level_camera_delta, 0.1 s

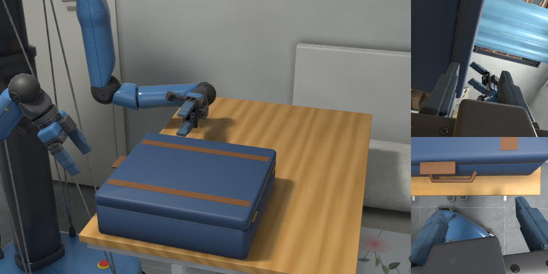R -325 740 1317, 51 86 0, -11 6 -99, 90. L -71 756 1552, -29 0 -96, 6 -100 -2, 52. Base. Camera 886, 0 46 89, 100 1 0

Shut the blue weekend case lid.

R500500500 L514488515500500500530
